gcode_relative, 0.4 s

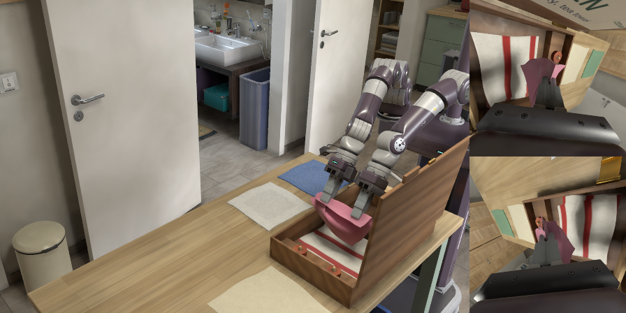R 699 -36 175, 58 0 -81, -81 1 -58, 4. L 702 72 176, 59 -1 -81, 81 -1 59, 3. Base. Camera 1715 618 953, -61 -63 -47, -72 70 0

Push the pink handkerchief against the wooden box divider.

T1 G91 G1 X15.8 Y0.0 Z-12.4 A-0.4 B-2.1 C0.0 S2.3
T2 G91 G1 X16.0 Y-0.3 Z-12.4 A0.0 B-1.9 C0.0 S4.6
